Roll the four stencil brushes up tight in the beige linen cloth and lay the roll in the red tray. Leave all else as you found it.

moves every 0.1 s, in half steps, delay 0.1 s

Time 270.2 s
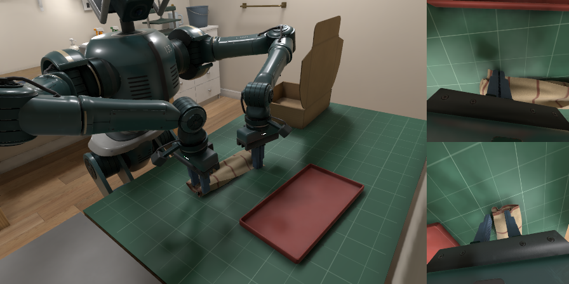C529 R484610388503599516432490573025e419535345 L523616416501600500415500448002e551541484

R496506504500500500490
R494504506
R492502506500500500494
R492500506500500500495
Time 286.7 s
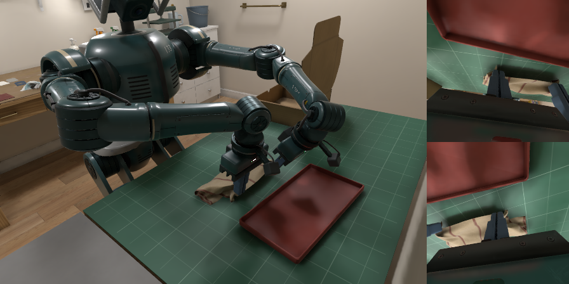C529 R508610382488598513427500432002e444544354 L533610407462584540427499432002e538550457

R496518499488500489500
R497510497491500492500
R497504497494500494500
R497502497496500496500
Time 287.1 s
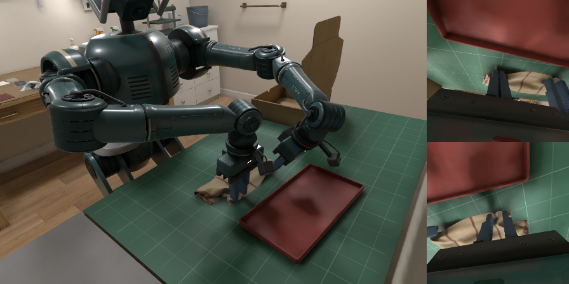C529 R507613381495600506427500432024e441544353 L533610407462584540427499432002e538550457

R497496497496502496500
R497492494
R496480490496506496500
R491470483496510496500
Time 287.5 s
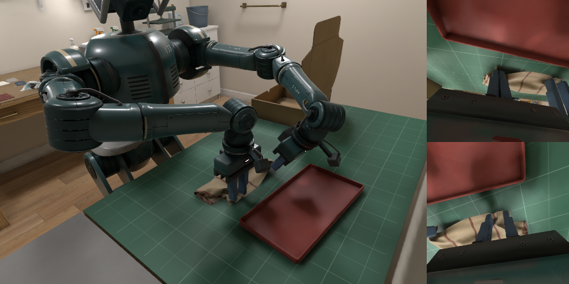C529 R507612381498600503426500432024e440543352 L533610407462584540427499432002e538550457

R485468478497516497500
R483474475499520499500
R488486483500514500500
R494498494
